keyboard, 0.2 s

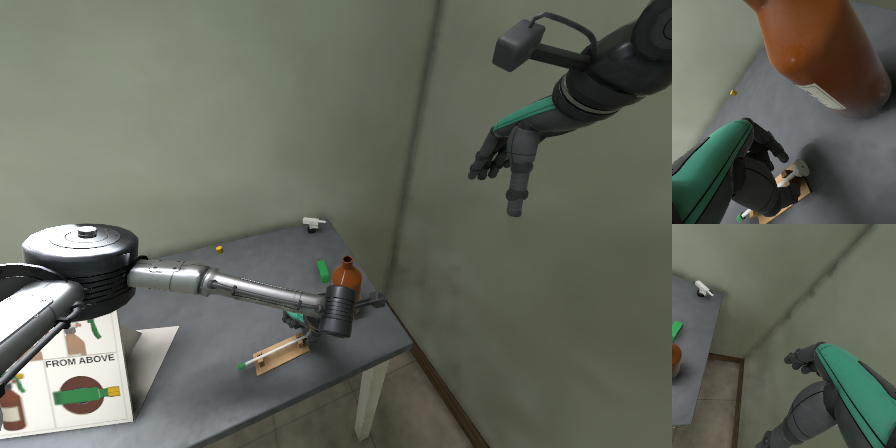R 240 159 320, 0 100 0, 7 0 100, 96, tips 15 -12 123, 21 106 124, 4 106 125, -13 107 122, -28 104 102. L -71 509 293, -20 97 -11, 44 -1 -90, 16, tips 15 -25 124, 15 -69 125, 6 -43 74, -10 -41 66, -22 -39 60. Base. Camera 1413, 0 58 82, 100 0 0

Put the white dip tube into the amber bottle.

L> f11 s1
